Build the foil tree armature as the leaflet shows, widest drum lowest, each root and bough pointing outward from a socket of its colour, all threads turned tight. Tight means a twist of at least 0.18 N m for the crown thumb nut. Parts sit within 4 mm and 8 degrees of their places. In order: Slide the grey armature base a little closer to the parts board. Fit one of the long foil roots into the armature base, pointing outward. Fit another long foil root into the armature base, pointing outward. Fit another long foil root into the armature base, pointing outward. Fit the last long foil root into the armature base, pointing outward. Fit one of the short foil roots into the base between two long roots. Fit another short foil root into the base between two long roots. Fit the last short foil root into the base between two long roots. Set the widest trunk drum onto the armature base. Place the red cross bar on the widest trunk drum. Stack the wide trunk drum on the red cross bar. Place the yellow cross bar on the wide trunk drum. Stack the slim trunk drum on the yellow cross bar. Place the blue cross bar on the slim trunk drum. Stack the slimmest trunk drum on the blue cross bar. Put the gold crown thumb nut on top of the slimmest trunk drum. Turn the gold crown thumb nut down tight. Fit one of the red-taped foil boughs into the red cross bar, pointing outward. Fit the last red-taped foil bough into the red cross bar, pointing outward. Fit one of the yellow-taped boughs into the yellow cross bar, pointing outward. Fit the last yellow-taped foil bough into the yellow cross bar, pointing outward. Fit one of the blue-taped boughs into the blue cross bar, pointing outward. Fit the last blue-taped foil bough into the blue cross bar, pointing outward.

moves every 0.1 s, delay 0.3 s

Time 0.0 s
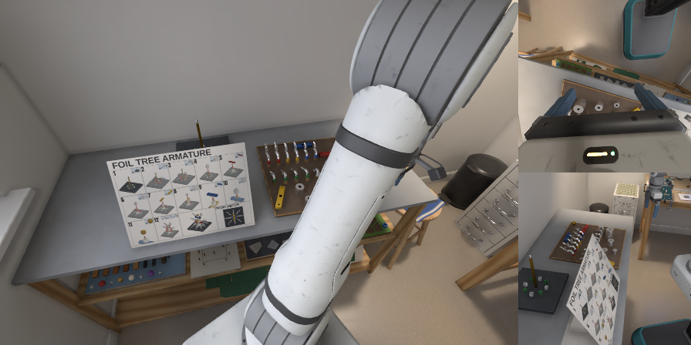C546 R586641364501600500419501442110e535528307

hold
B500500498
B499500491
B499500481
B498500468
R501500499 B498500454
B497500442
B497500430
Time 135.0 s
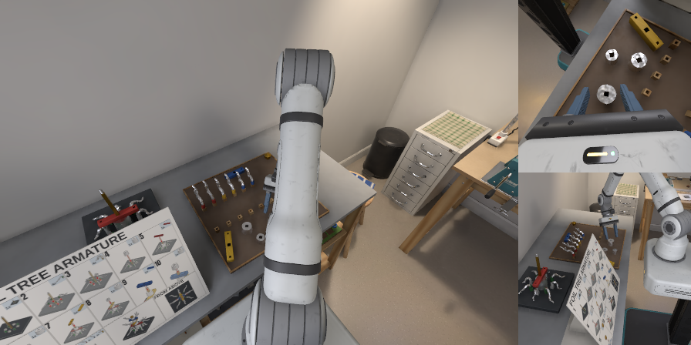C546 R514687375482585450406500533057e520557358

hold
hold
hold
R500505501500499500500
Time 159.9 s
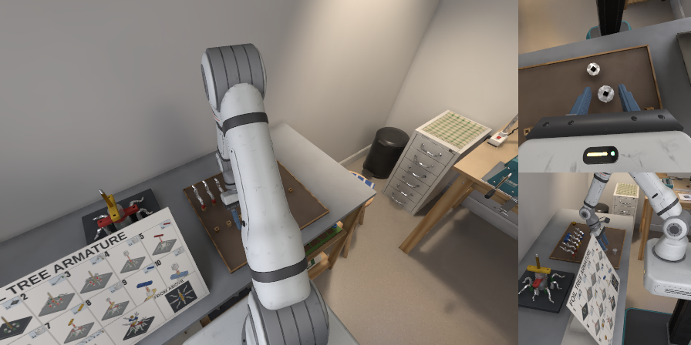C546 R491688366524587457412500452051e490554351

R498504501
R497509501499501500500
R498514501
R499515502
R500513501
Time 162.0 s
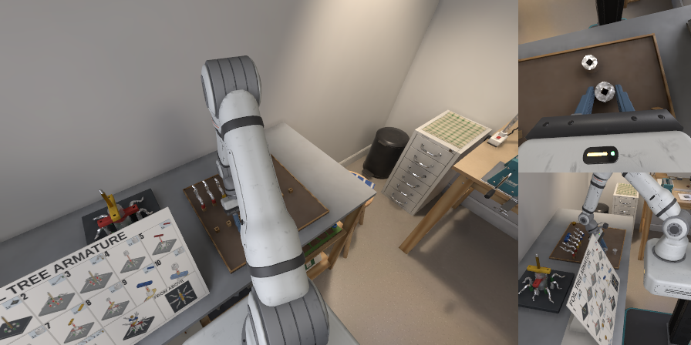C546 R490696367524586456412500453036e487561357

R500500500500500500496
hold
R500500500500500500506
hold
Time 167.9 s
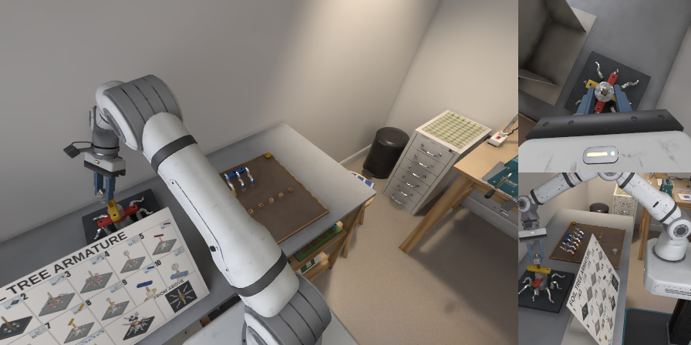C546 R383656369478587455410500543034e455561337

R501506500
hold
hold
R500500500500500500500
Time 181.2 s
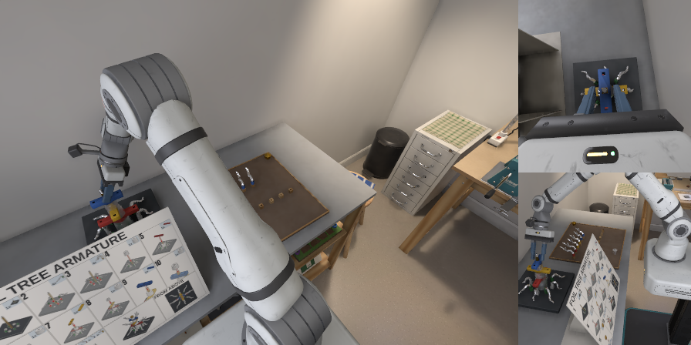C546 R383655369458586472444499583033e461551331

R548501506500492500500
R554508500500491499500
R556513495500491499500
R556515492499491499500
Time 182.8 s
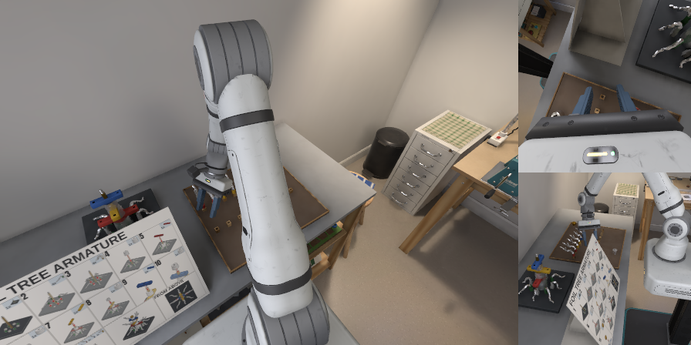C546 R461670364475587457414500550044e491542339

R554520490500490500500
R553521490500490500500
R547521491500490500500
R540521492500490500500
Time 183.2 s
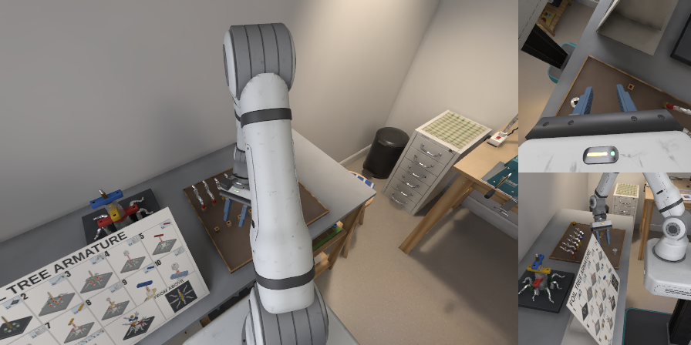C546 R483678361481586454408500539044e500544344

R526521496500492500500
R512518498500495500500
R503512500
R501504500501499499500
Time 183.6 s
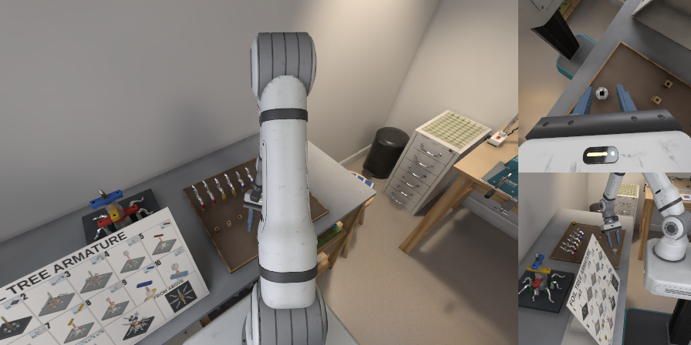C546 R501686357487586451403500526044e509548350

hold
hold
hold
R498504501
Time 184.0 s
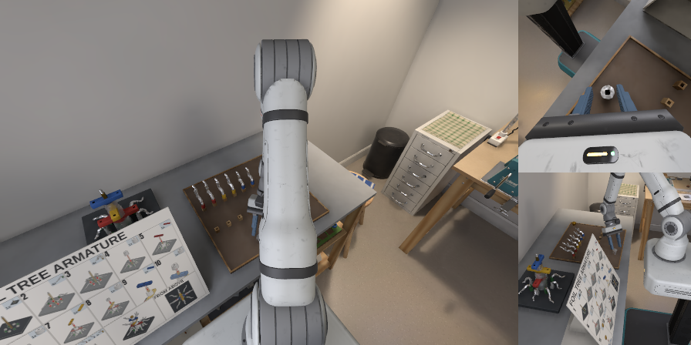C546 R502690357488587451403500523044e510552353

R497508501
R497512501
R498512501
R499511500
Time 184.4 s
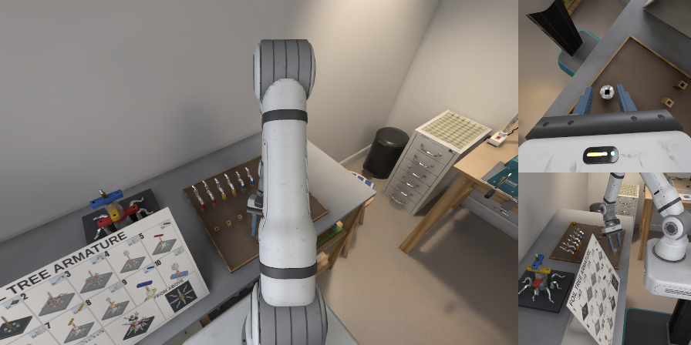C546 R502691357489587452403500523044e510552354

R499509500
R500505500
R500503500
hold
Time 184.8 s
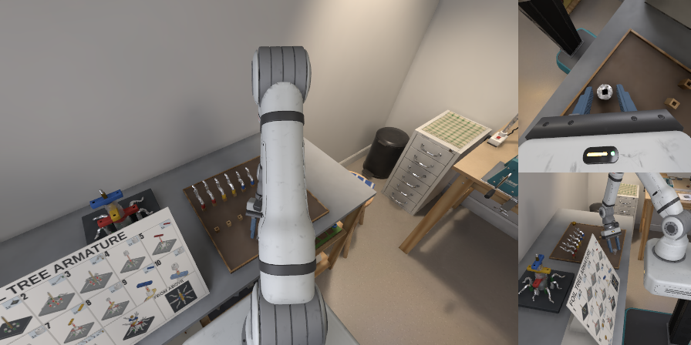C546 R501695357489587452403500523044e509556357

R500500500500500500496
hold
hold
R500500499500500500496
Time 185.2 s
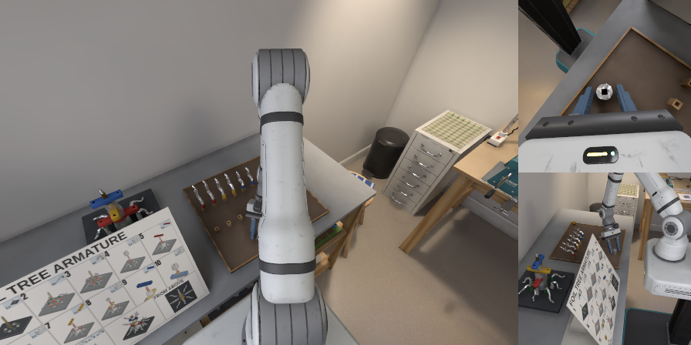C546 R501697357489587452403500523044e509557358

hold
R500500500500500500496
hold
R500500500500500500496
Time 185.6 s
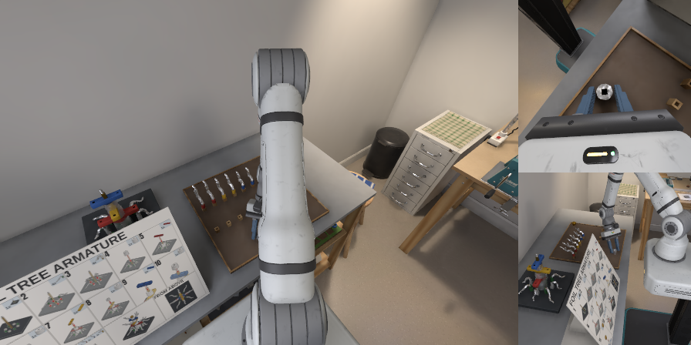C546 R501697357489587452403500523036e509557358

hold
R500500500500500500496
hold
R500499500500500500496
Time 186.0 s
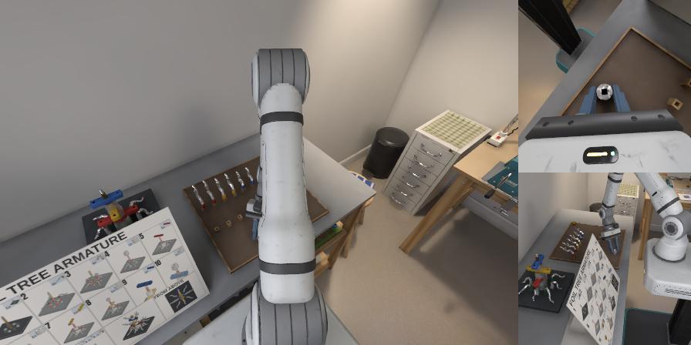C546 R501697357489587452403500523029e509557358

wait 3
R500492500500501500500
R498483500500502500500
R488476502500504500500
R476475504499507499500
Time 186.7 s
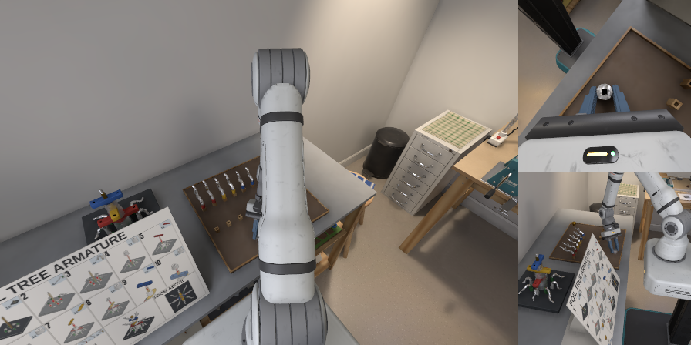C546 R501697357489587452403500523028e509557358

R463474507499509499500
R455473509499510500500
R450473510500510500500
R448474510500509500500
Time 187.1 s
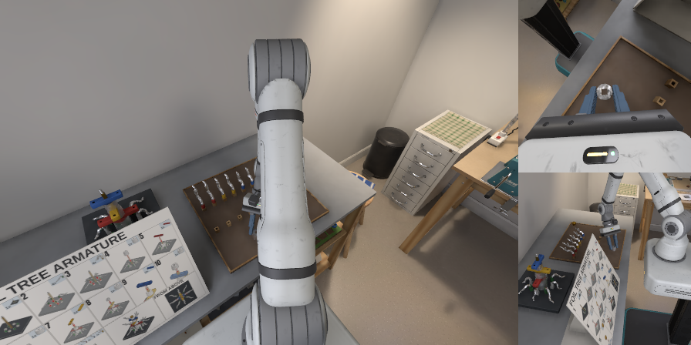C546 R497689358486587452404501528028e507551352

R448476510500509500500
R448476510500509501500
R448476510500509501500
R448475510500509501500
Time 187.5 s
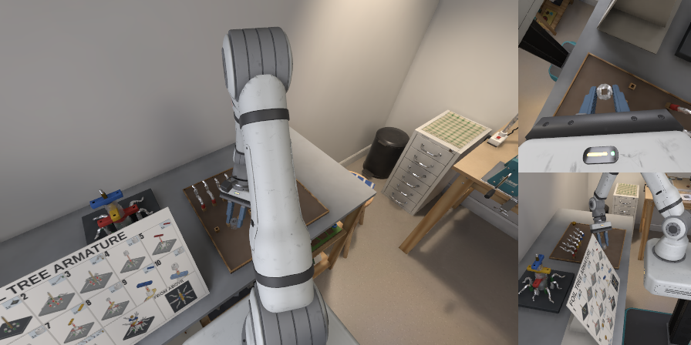C546 R477678362481587454409502541028e498545345

R448476509500509500500
R448476509500509500500
R447476509500509501500
R448476510500509501500
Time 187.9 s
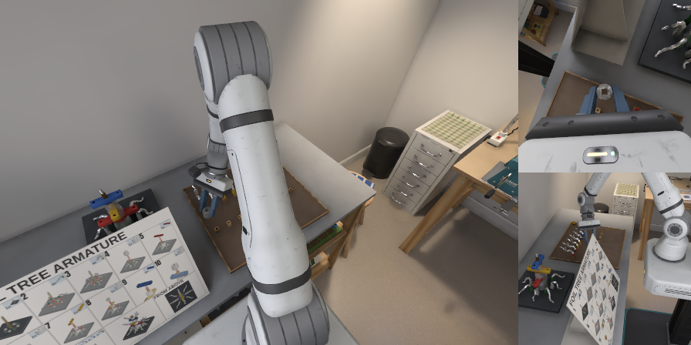C546 R459669365476587456413502550028e490542339

R448476510500509501500
R448476509500509501500
R447477508500509501500
R447477509501509501500
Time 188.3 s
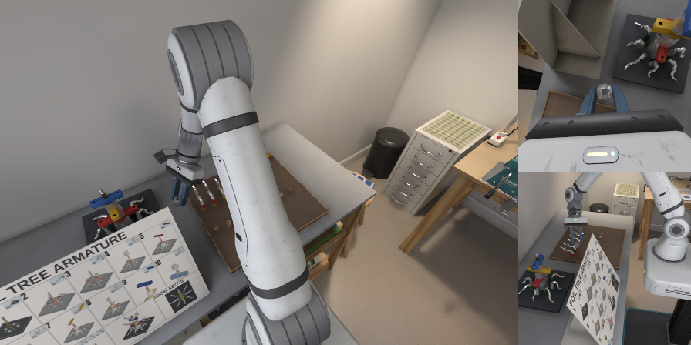C546 R435658369470587460421502562028e483542334

R447477509501509501500
R448477508501509501500
R452481505500510501500
R457486503500510501500
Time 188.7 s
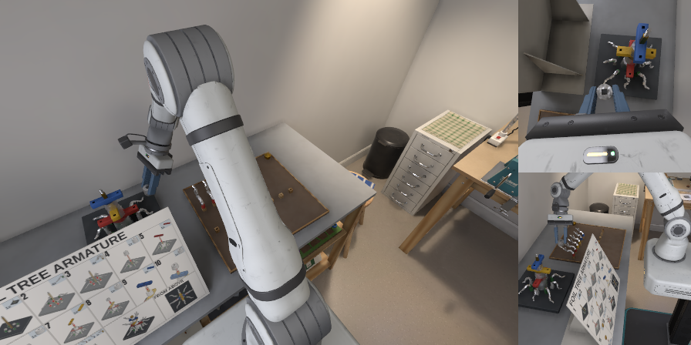C546 R416650372466587463428501570028e477543332

R468495499500508501500
R479502496500505500500
R490504497
hold
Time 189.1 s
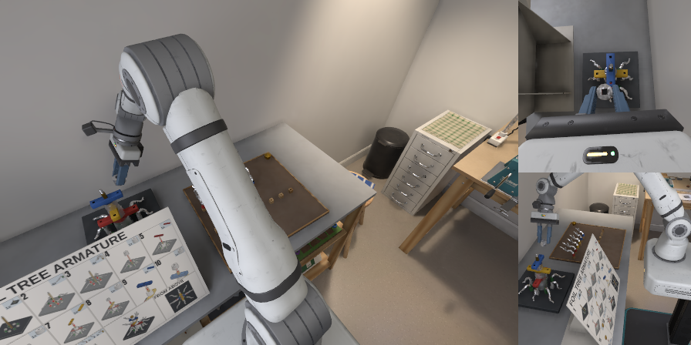C546 R394641374460587470440500580028e470545330

R500500500
hold
hold
hold
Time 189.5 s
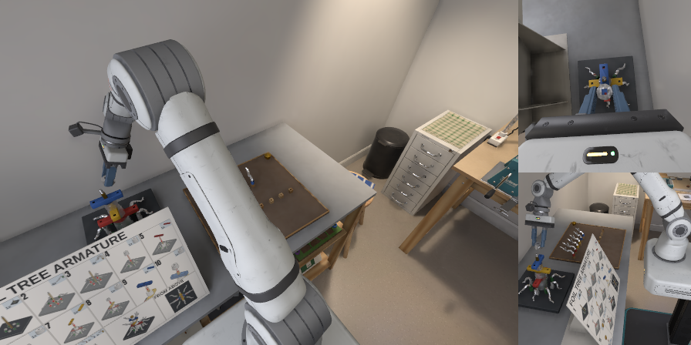C546 R388642373459587471443500582028e467546330

R495500496
R490500492
R487501490501500500500
R489501492
R492502494
R494502496500501501500
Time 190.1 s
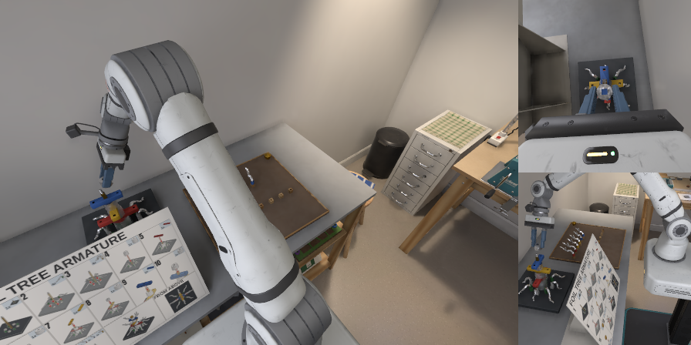C546 R386642372459587471443500582028e466546329

R497502498
R499502499
R499503499
R499505500
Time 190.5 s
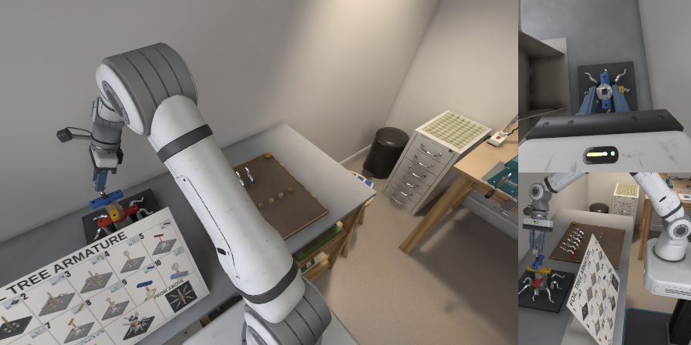C546 R383643369459587472443499582028e465547328

R500506500
R501506500
hold
hold
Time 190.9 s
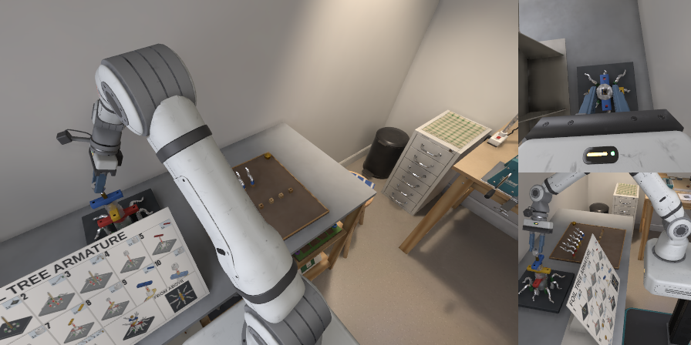C546 R382644369458586472444499583028e464547328

hold
R500504500
R500510500
R500514500
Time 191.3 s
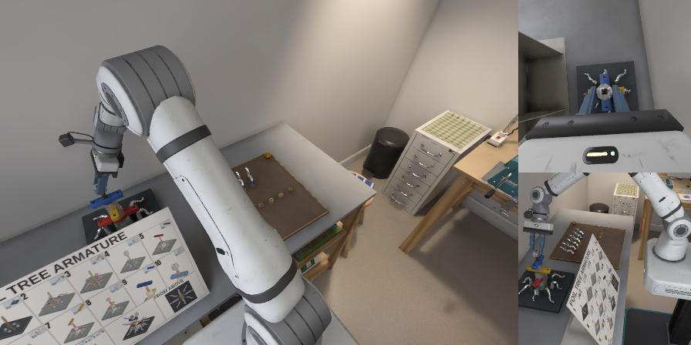C546 R382646369458586472444499583028e464548329

R500514500
R501513500
R501512500
R501508500
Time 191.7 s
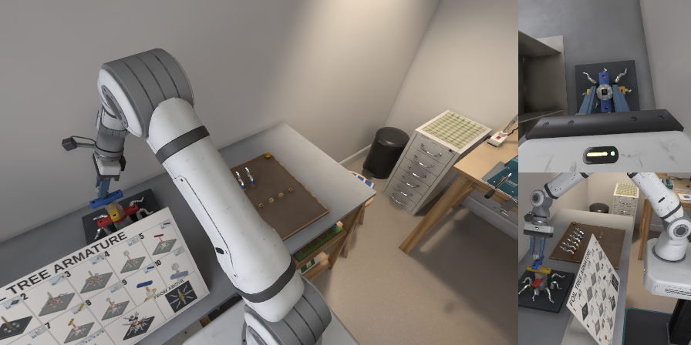C546 R382649369458586472444499583028e463549329

hold
hold
R500501500500500499513
hold
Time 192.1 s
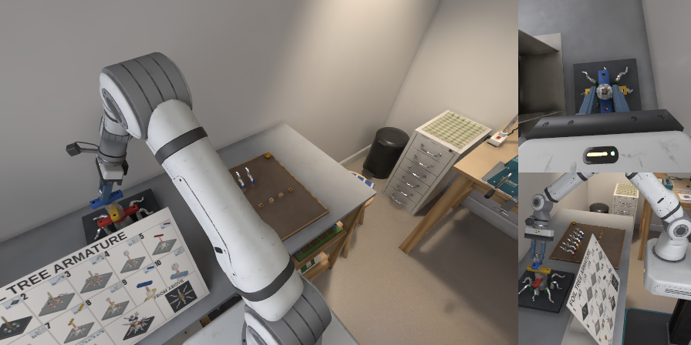C546 R382653369458586472444499583028e462551331

hold
hold
R502495500
R504488502
